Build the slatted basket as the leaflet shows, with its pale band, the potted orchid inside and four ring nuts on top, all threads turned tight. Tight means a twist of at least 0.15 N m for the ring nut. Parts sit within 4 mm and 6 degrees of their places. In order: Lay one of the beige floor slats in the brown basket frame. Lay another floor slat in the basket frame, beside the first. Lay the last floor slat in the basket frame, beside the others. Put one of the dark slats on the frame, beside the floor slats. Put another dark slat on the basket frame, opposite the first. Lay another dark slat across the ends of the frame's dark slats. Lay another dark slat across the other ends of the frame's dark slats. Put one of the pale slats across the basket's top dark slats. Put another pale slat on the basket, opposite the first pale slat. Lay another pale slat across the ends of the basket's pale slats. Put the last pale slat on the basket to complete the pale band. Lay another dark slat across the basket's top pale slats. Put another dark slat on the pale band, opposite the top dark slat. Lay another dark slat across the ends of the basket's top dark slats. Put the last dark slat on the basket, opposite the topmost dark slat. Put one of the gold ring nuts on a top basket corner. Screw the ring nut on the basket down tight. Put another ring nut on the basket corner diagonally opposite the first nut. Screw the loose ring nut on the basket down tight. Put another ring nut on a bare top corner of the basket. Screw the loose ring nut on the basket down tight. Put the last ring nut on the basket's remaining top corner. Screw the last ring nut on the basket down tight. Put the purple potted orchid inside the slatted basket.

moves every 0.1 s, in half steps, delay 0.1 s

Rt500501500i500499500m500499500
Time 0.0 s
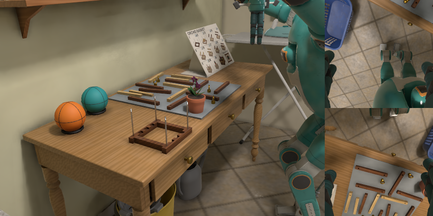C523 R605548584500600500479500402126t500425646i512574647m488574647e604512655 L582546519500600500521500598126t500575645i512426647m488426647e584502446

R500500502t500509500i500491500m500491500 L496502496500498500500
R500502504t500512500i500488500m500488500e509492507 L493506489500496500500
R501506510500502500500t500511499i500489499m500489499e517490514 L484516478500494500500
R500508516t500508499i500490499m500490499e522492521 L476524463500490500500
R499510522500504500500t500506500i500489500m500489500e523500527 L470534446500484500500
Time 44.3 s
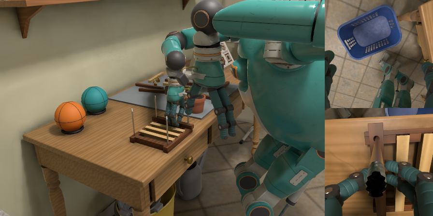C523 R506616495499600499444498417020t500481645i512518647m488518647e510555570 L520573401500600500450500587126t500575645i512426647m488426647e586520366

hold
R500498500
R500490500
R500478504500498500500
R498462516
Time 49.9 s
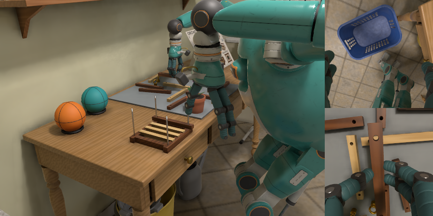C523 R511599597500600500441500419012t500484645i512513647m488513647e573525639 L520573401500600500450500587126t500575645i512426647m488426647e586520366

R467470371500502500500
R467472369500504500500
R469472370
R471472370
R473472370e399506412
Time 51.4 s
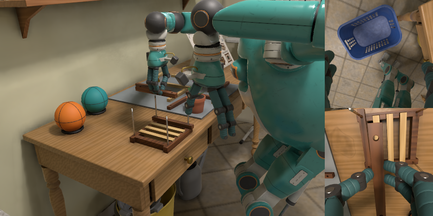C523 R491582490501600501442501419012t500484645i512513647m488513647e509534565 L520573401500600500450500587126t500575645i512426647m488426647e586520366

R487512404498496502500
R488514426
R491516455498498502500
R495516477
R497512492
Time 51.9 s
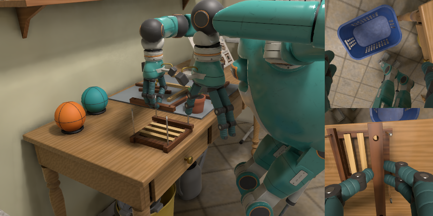C523 R489586469501600500444500417012t500484645i512513647m488513647e511535540 L520573401500600500450500587126t500575645i512426647m488426647e586520366

R498504498500500502500
hold
hold
R498500500
R496500496498500502500
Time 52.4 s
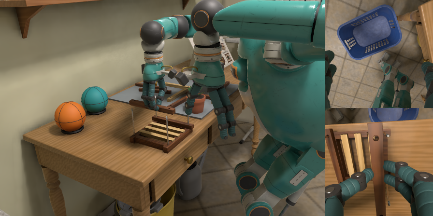C523 R488587468500600500444500417012t500484645i512513647m488513647e511535539 L520573401500600500450500587126t500575645i512426647m488426647e586520366

R495500491
R495500489498500500500
R495498489496500500500
R493498491496500502500
R493500493
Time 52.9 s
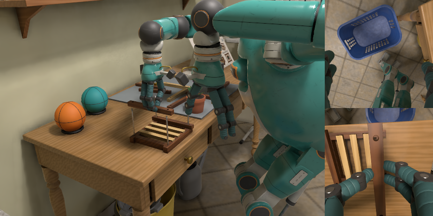C523 R487587466499600498444498417012t500484645i512513647m488513647e512536538 L520573401500600500450500587126t500575645i512426647m488426647e586520366

R497502494
R497504494498500502500
R498508496
R500510500500500500500
R500512500
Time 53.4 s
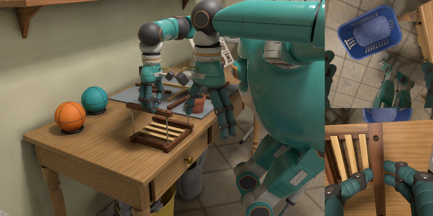C523 R486588465498600496444496417012t500484645i512513647m488513647e512536537 L520573401500600500450500587126t500575645i512426647m488426647e586520366

R500512500
R500512500t500522490m500481491
R500510500
R500510500
R502510500
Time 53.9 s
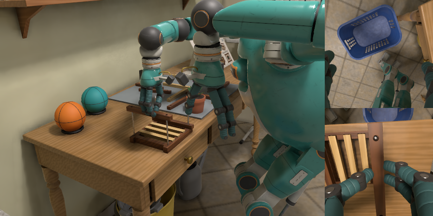C523 R486591465498600496444496417012t500484645i512513647m488513647e512538537 L520573401500600500450500587126t500575645i512426647m488426647e586520366

hold
R500502500
hold
hold
R500506500
R500514500
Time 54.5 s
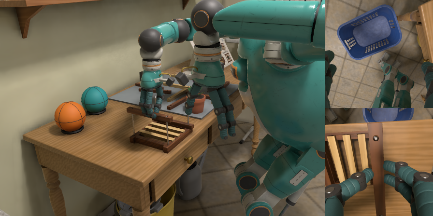C523 R486592465498600496444496417012t500484645i512513647m488513647e512539537 L520573401500600500450500587126t500575645i512426647m488426647e586520366

R500528500
R500540500e500516502
R500554500e500524500
R500564500e502532500
R500562500
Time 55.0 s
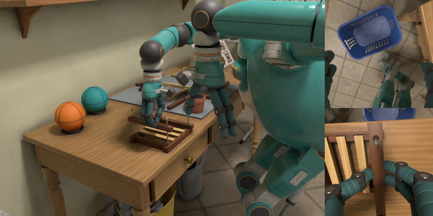C523 R486603465499600496444496417012t500484645i512513647m488513647e512543537 L520573401500600500450500587126t500575645i512426647m488426647e586520366

R500554500
R500542500
R500528500t500517493i500486494m500486493
R500514502t500506498i500495498m500495498
R500508502t500499500i500501500m500501500
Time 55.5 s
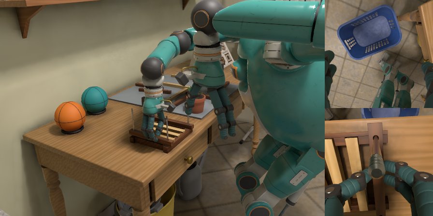C523 R486614465499600496444496417012t500484645i512513647m488513647e513550537 L520573401500600500450500587126t500575645i512426647m488426647e586520366

R500504500t500498500i500502500m500502500
Rt500497500i500503500m500503500
Rt500496500i500504500m500504500
Rt500494500i500507500m500507500
Rt500497500
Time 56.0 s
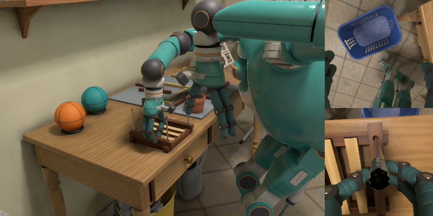C523 R486615465498600496444496417021t500479645i512518647m488518647e513551537 L520573401500600500450500587126t500575645i512426647m488426647e586520366

hold
hold
R500490500
R500478502500498500500
R503464512500494500500
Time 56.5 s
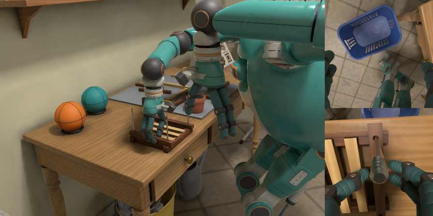C523 R486614465498600496444496417029t500477645i512523647m488523647e513551537 L520573401500600500450500587126t500575645i512426647m488426647e586520366

R509456529500488498500
R519462561500476498500
R530474590502464498500e481482598
R536484611502456498500e486484617
R536488621502450498500
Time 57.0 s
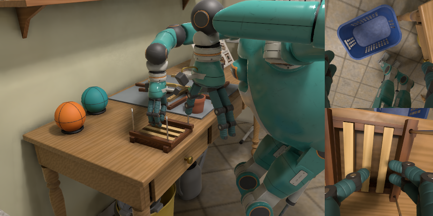C523 R491605480499600497463496407029t500477645i512523647m488523647e509546551 L520573401500600500450500587126t500575645i512426647m488426647e586520366

R534490627502448498500
R530490628502448498500
R521492631502448496500
R515494633502448496500
R509494632502450498500e549482616
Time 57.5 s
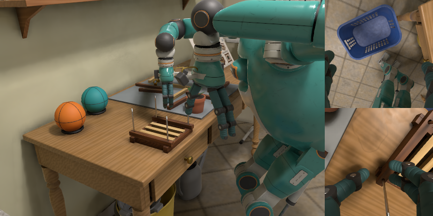C523 R498602514500600497510497401029t500477645i512523647m488523647e512544586 L520573401500600500450500587126t500575645i512426647m488426647e586520366

R509494630502450498500
R513498630502448498500
R522500627502448500500
R538504611502448500500
R554510589502448500500
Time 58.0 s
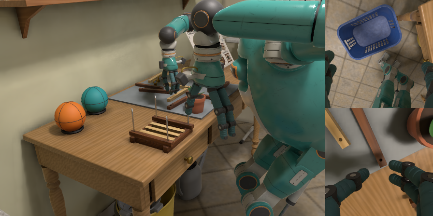C523 R503601549500600499555499416029t500477645i512523647m488523647e530540616 L520573401500600500450500587126t500575645i512426647m488426647e586520366

R557518563502456500500
R552522542500468500500
R534522522500480498500
R517518510502490498500
R506510503
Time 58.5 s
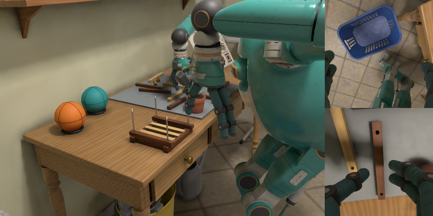C523 R515606562500600500578500437029t500477645i512523647m488523647e546538629 L520573401500600500450500587126t500575645i512426647m488426647e586520366

R502504500500500500500
hold
hold
R500514502
R502528504
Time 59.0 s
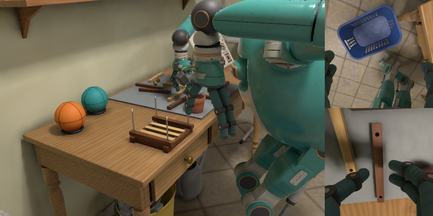C523 R515607562500600500578500438029t500477645i512523647m488523647e546538630 L520573401500600500450500587126t500575645i512426647m488426647e586520366

R502538504e498510500
R500540502
R500534500
R502526500t500504500i500495499m500495500
R500516500t500505500i500494499
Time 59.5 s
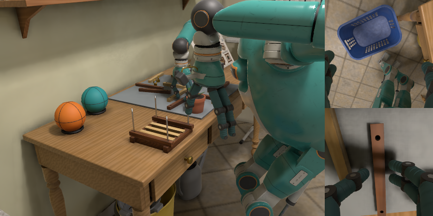C523 R516617563500600500578500438028t500477645i512523647m488523647e545542629 L520573401500600500450500587126t500575645i512426647m488426647e586520366

R500508500t500505500i500494500m500495500
Rt500505500i500495500m500495500
Rt500505500i500495500m500495500
R500500500t500505500i500495500m500495500
Rt500504499i500497499m500497499
Rt500512494i500490496m500490496
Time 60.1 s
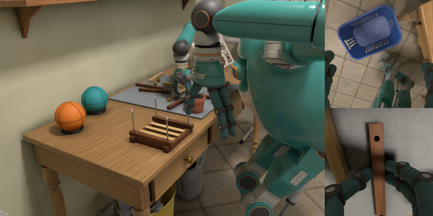C523 R516619563500600500578500438015t500484646i512516647m488516647e545543629 L520573401500600500450500587126t500575645i512426647m488426647e586520366

R500492500t500521490i500484493m500484493
R498480500t500522488i500482492m500482492
R494460499t500522489i500481492m500481492
R488444497
R468436484500498500500
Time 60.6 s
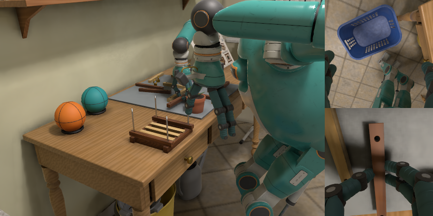C523 R515614563500600500578500438012t500486645i512515647m488515647e546541629 L520573401500600500450500587126t500575645i512426647m488426647e586520366

R445432468
R438434441500498500500
R439438416
R445444401e417486414
R452446394e422480404
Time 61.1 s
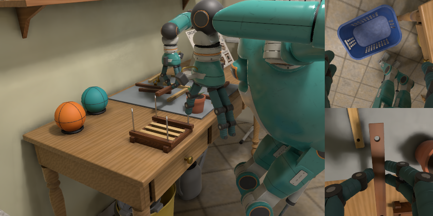C523 R503596551500600500579500439012t500486645i512515647m488515647e533537619 L520573401500600500450500587126t500575645i512426647m488426647e586520366

R456450390e429484397
R459456389e438486392
R461464385500498502500e448482389
R465472383500496502500
R471486388500494502500
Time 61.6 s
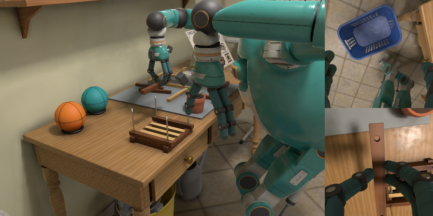C523 R492584524501600500579499439012t500486645i512515647m488515647e515532591 L520573401500600500450500587126t500575645i512426647m488426647e586520366

R473500398500492502500
R477514419500494502500
R483520442500494502500
R490522467
R496518485
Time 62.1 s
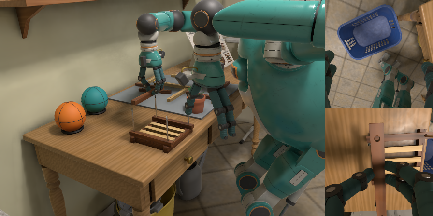C523 R484584496501600501583500444012t500486645i512515647m488515647e509533566 L520573401500600500450500587126t500575645i512426647m488426647e586520366

R500512496
hold
R500500500
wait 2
R496500504
R491500505498500498500
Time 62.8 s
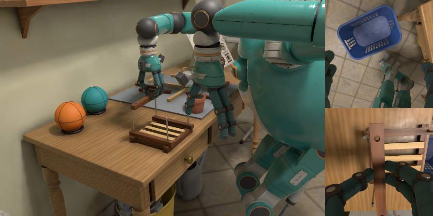C523 R484587494500600500583500444012t500486645i512515647m488515647e509534564 L520573401500600500450500587126t500575645i512426647m488426647e586520366

R489500507
R491500507498500498500
R491500507
R491500507
R491500507498500498500
